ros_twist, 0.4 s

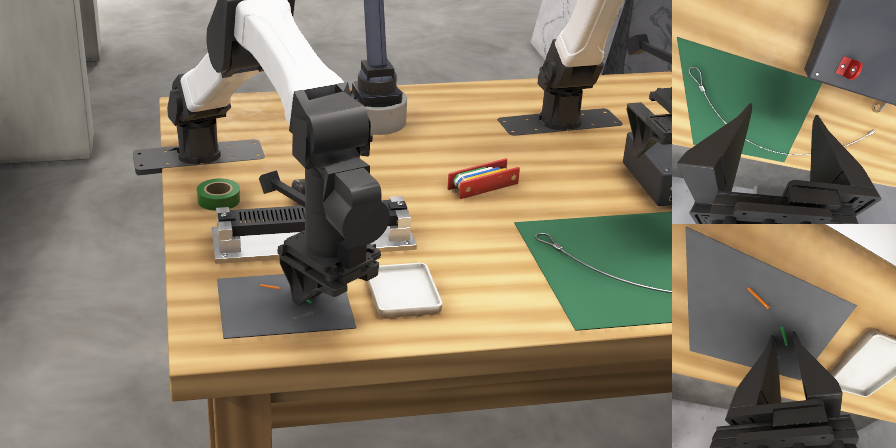R 490 -219 14, -1 0 -100, -49 87 0, 22. L 399 294 120, -3 -2 -100, -1 100 -2, 75. Camera 1625 -446 788, -84 20 -50, 22 98 1

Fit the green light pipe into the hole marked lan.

right_twist: {linear: {x: 0.000, y: 0.001, z: 0.000}, angular: {x: -0.01, y: 0.00, z: 0.00}}
right_gripper: {position: 0.002}
left_twist: {linear: {x: 0.000, y: 0.000, z: 0.000}, angular: {x: 0.00, y: 0.00, z: 0.00}}
left_gripper: {position: 0.075}
